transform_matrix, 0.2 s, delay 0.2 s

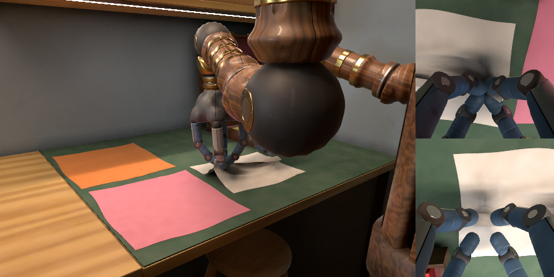R 463 -98 50, -4 8 -100, 57 82 4, 30, tips 0 -25 178, 24 0 178, 0 24 179, -24 0 178. L 434 73 44, -3 -12 -99, -82 57 -4, 5, tips 0 13 176, 10 1 174, 1 -11 174, -11 -2 175. Base. Camera -223 471 324, 85 -46 -28, -47 -88 3
right matrix: -0.818 0.574 -0.045 0.463 0.570 0.818 0.083 -0.098 0.084 0.043 -0.996 0.050; gripper: 0.030; thumb: 0.000 -0.025 0.178; index: 0.024 0.000 0.178; middle: 0.000 0.024 0.179; ring: -0.024 0.000 0.178
left matrix: -0.566 -0.824 -0.035 0.434 -0.816 0.565 -0.118 0.073 0.117 -0.039 -0.992 0.044; gripper: 0.005; thumb: 0.000 0.013 0.176; index: 0.010 0.001 0.174; middle: 0.001 -0.011 0.174; ring: -0.011 -0.002 0.175
base: 0.000 0.000 0.000

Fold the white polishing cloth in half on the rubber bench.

right matrix: -0.818 0.574 -0.032 0.463 0.570 0.818 0.078 -0.096 0.071 0.045 -0.996 0.046; gripper: 0.046; thumb: 0.000 -0.033 0.179; index: 0.033 0.000 0.178; middle: 0.000 0.032 0.179; ring: -0.033 0.000 0.178
left gripper: 0.000; thumb: 0.000 0.010 0.174; index: 0.007 0.000 0.173; middle: 0.000 -0.008 0.173; ring: -0.006 0.000 0.171
